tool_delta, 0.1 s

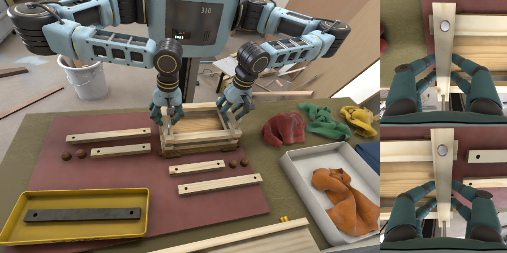R -26 447 409, -1 100 0, -98 -1 -19, 21, tips 18 -19 130, 19 19 130, -19 19 130, -19 -19 130. L 197 448 453, 0 100 0, -98 0 -20, 21, tips 19 18 131, 19 -19 131, -19 -19 131, -19 19 130. Base. Camera 551, 9 76 65, 99 -12 0

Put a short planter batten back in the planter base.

R500500500500500500504t500497500i500503500m500503500r500497500 L500500500500500500504t500503500i500497500m500497500r500503500 B500500500
